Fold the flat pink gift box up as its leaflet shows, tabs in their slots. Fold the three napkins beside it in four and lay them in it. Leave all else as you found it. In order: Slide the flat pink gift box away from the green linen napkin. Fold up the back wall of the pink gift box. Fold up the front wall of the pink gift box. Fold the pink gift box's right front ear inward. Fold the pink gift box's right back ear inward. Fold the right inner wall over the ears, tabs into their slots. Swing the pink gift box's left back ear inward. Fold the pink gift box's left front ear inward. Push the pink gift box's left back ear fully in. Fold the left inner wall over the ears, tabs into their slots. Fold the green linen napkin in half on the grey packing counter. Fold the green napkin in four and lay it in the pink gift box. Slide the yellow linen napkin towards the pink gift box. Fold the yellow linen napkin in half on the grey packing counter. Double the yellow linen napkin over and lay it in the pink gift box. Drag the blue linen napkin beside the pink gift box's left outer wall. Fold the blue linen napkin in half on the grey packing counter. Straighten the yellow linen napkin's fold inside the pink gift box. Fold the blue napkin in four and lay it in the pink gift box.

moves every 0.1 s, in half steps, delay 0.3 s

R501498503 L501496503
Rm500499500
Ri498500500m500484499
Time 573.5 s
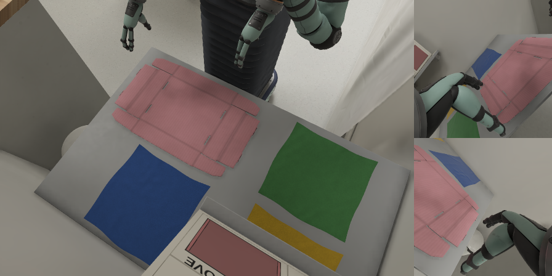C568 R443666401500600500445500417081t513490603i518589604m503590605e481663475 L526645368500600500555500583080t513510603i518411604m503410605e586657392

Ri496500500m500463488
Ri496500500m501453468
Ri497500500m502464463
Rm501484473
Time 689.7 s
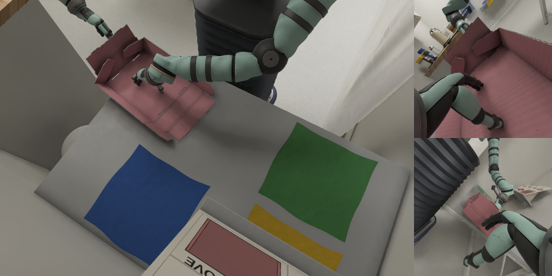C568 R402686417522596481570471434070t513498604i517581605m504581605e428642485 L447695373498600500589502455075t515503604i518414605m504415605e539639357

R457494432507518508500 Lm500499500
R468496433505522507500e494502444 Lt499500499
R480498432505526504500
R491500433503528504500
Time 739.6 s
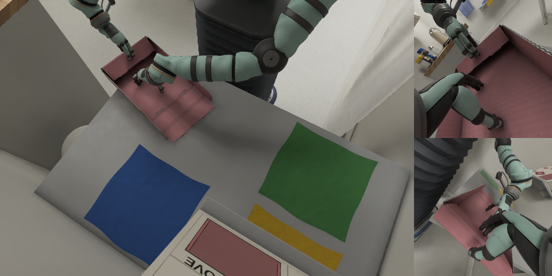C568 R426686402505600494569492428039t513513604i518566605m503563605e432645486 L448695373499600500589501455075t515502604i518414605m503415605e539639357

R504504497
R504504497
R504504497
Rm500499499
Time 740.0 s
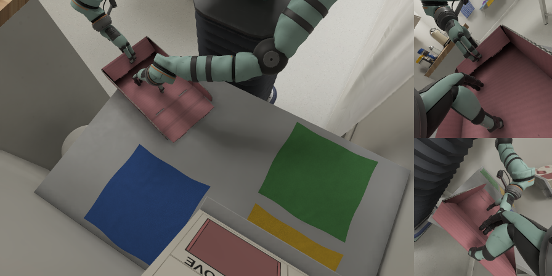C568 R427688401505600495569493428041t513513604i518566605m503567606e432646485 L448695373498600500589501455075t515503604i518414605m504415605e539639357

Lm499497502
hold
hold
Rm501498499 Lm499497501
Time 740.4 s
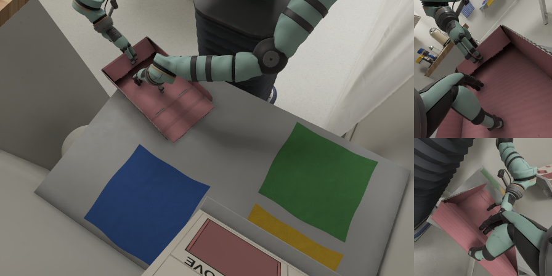C568 R428688400505600495569493428041t513513604i518566605m503567606e433646485 L448695373498600500589501455075t515502604i518414605m504415605e539639357

Ri500500501m501497500
hold
Rm500497500
R500500500 Lm499496500
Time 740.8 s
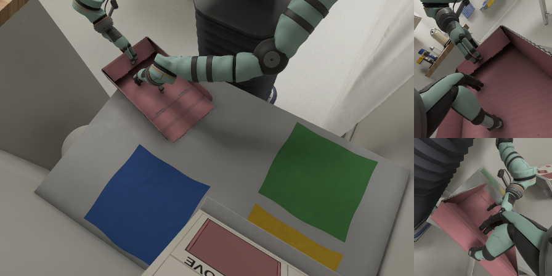C568 R428688400505600495569493428041t513513604i518566605m503567605e433646485 L448695373498600500589502455075t514502604i518414605m503415606e540639357

Ri500499500m500497499
hold
Rm500497499
hold
Ri499500499
Rm500497500 Lm499496500
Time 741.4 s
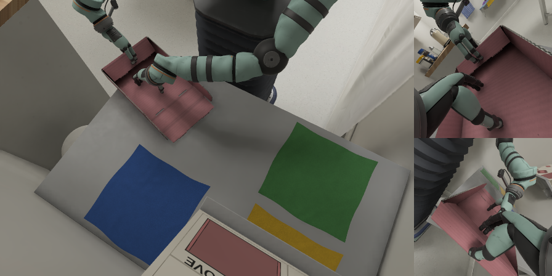C568 R428688400505600495569493428041t513513604i517566605m504566605e433646485 L448695373498600500589502455075t514502604i518414605m503415605e539639357

hold
hold
Ri501500500
hold
Rm500496499
Lm500496500
hold
Rm500496500
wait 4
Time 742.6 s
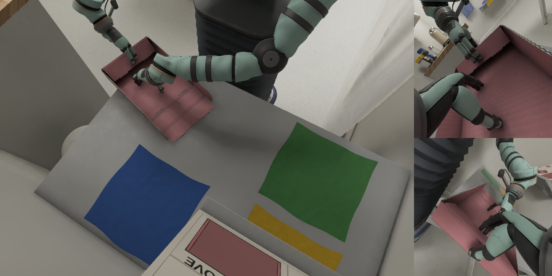C568 R428688400505600495569493428040t513513604i518565605m504566605e433646485 L448696373499600500589501455075t514502604i518414605m504414605e539638357

hold
Lm499497501
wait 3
Rm500497499
Rt500503500i500498500m500498499
R500500500t500506499i500497500m500497499
R501500498t500507499i500496500
R500502500
R497504501502500501500t500505500i500496500m500496500
R496506503
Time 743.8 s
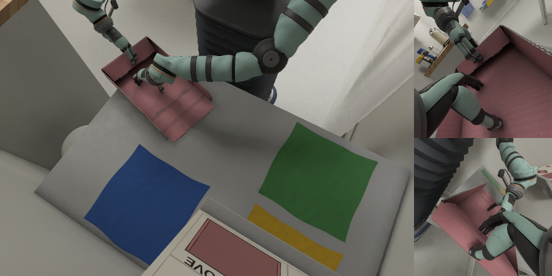C568 R428689400505600495569493428036t513516604i518564605m504565605e433646485 L448695373499600500589501455075t514502604i518414605m503415605e539639357

R496508503503500504500
R496508503m500496499
R496508503503500504500 Lm500497501
R496508505505500504500
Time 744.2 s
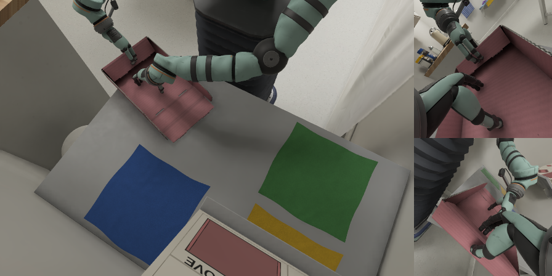C568 R427689400504600495569494428032t513519604i518563605m504564605e433646485 L448695373499600500589501455075t514502604i518414605m503415605e539639357

R496506505505500503500m500498500
R496506505505500503500
R496506505503500504500
hold
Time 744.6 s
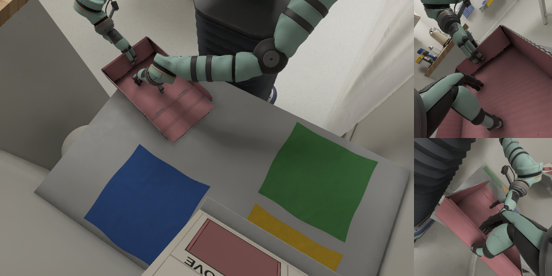C568 R427691401502600498569497428029t513521604i518562605m504563605e432646484 L448695373498600500589501455075t514502604i518414605m503415605e539639357

R496502503
hold
hold
hold
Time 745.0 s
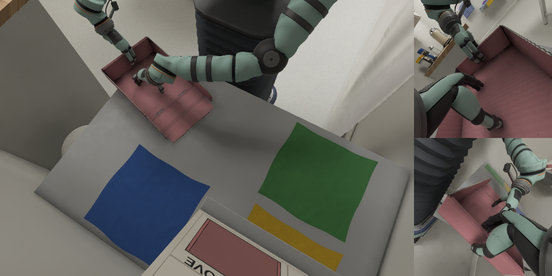C568 R426692402500600499569499428028t513521604i518562605m504562605e432646485 L448695373498600500589501455075t514502604i518414605m503415605e539639357

hold
hold
hold
hold
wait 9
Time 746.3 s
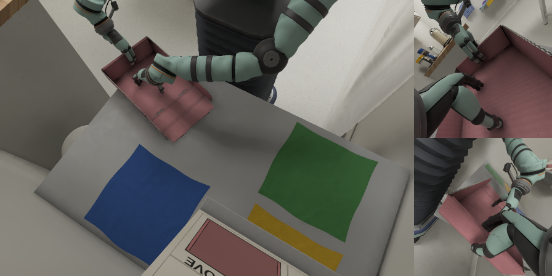C568 R426692402500600499569499428028t513521604i518562605m504562605e432646485 L448695373498600500589501455075t514502604i518414605m503415605e539639357

hold
hold
hold
hold
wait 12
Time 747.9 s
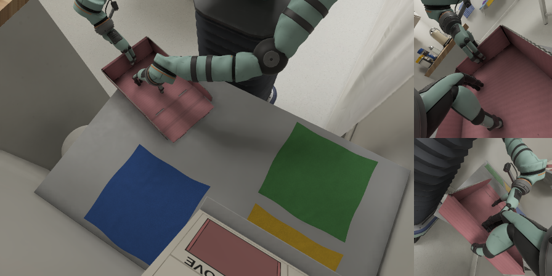C568 R426692402500600499569499428028t513521604i518562605m504562605e432646485 L448695373498600500589501455075t514502604i518414605m503415605e539639357

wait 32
Lm499496501
hold
hold
hold
hold
hold
hold
hold
hold
hold
Lm499496500
hold
hold
hold
Lm500497500
hold
hold
hold
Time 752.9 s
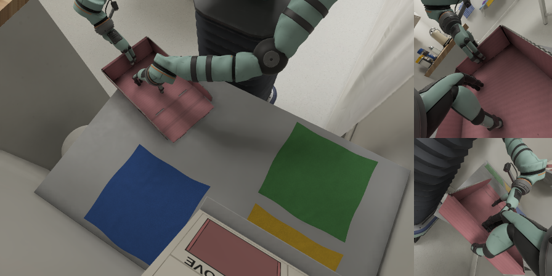C568 R426692402500600499569499428028t513521604i518562605m504562605e432646485 L448696373499600500589501455075t514502604i518414605m503414605e539639357

hold
hold
hold
Lm500497501
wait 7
Lm499497501
hold
hold
hold
hold
hold
Lt499500500m500497501
hold
hold
Rt500503500i499495500m500496500
hold
hold
Rt500501499i500497499
hold
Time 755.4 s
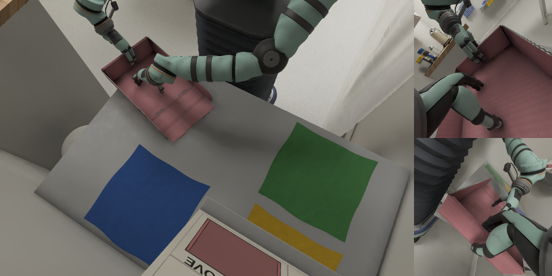C568 R426692402500600499569499428025t513523604i518560605m504561605e432646485 L448695373498600500589502455075t514502604i518414605m503415605e539639357

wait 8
Lm499497501
hold
hold
hold
hold
hold
hold
hold
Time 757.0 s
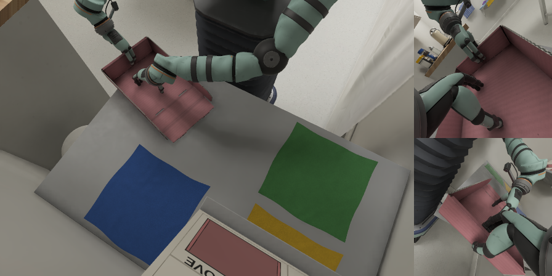C568 R426692402500600499569499428023t513524603i518559605m504560605e432646485 L448695373499600500589501455075t514502604i518414605m504414605e539639357

hold
hold
Lm500497500
hold
hold
hold
hold
hold
hold
hold
hold
hold
Lm499498501
hold
hold
hold
hold
hold
hold
hold
hold
hold
hold
hold
hold
hold
hold
Lm500498501
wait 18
Lm499498502
hold
hold
Rt500501501i500496500m500497500
hold
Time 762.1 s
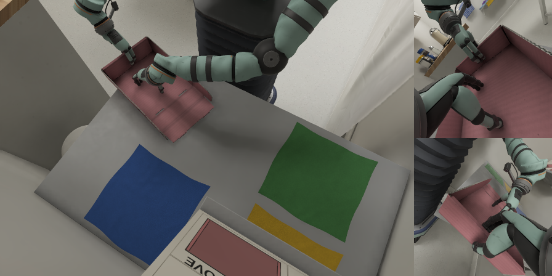C568 R426692402500600499569499428023t513524603i518559605m504560605e432646485 L448695373498600500589502455075t514502604i518414605m503415606e539639357

Rt500501500 Lm500498500
Rt500502499m500498499
Rt500505499i500494499m500495499
Rt500505499i500493499
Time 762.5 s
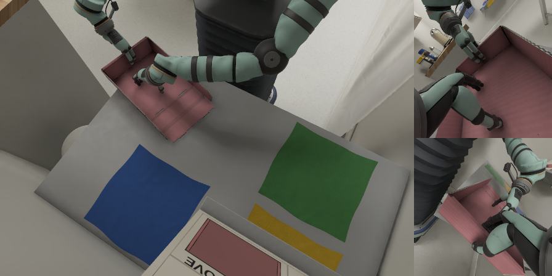C568 R426692402500600499569499428021t513525604i518558605m504559605e432646485 L448695373498600500589502455075t514502604i518414605m503415606e539639357

Rt500506499m500495499
Rt500506498i499492498
Rt501507498m500495499
Rt501508497i499491497m500494498
Rt501509497
Rt501510497i500490497
Rt501511497m500494498
Rt501512496i500489497m500493498 Lm499498500
Rt501513496
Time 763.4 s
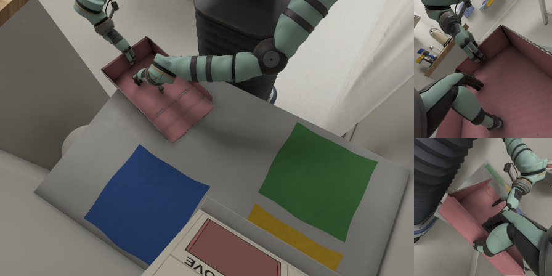C568 R426692402500600499569499428017t513528603i518557605m503557605e432646485 L448695373498600500589502455075t514502604i518414605m504414605e539639357

Rt501514495i499488497
hold
Rt502516494i499486496m500492497
R497500501502500501500
Rt502517493i500485495m501491497 Lm500498501
Rt502518493
Rt502519492i500484495m501490497
Rt502520491i499484494m500490496
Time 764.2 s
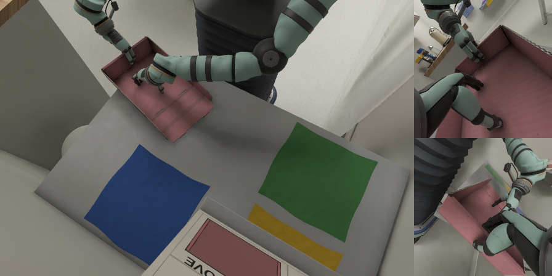C568 R426692402500600500569500428016t513528603i517556605m503557605e432646484 L448696373499600500589501455075t514502604i518414605m503414605e539638357

Lm500499502
Rt502522490i499482494m500489496
hold
Rt503524489i499481493
hold
Rt503526487i499480492m500488495
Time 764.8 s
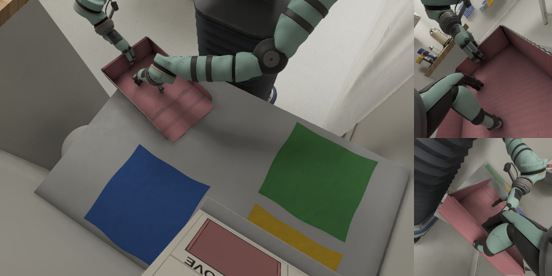C568 R426692402500600500569500428016t513528603i517556605m504557605e432646484 L448695373498600500589502455075t514502604i518414605m504415606e539639357

hold
Rt503527486i500479492m500487495
Lm499499500
hold
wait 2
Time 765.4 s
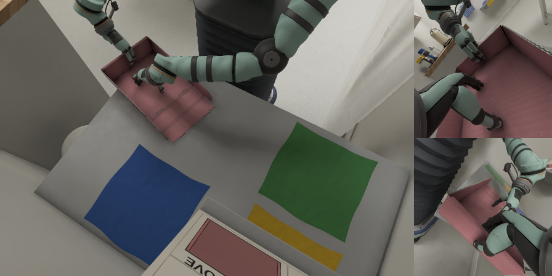C568 R426692402500600500569499428015t513529603i518556605m503557605e432646484 L448695373498600500589502455075t514502604i518414605m504415606e539639357

hold
hold
hold
Lm500499501
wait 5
Lt500501500
hold
hold
hold
Lm500499502
hold
hold
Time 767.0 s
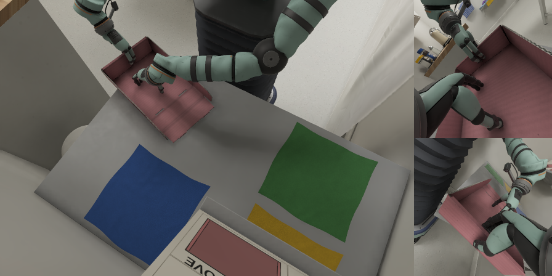C568 R426692402500600500569499428015t513529603i518556605m503557605e432646484 L448695373499600500589501455075t514502604i518414605m503415605e539638357

hold
Lm500499501
hold
hold
hold
Lm500499500
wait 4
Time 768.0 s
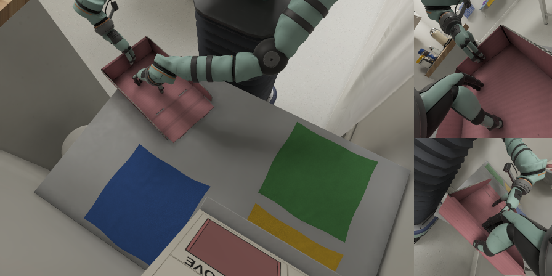C568 R426692402500600500569499428015t513529603i518556605m503557605e432646484 L448695373498600500589502455075t514502604i518414605m504415605e539639357

Lm499499501
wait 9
Lm500498501
hold
hold
hold
hold
hold
Lt501500499
hold
Lt501500500
hold
hold
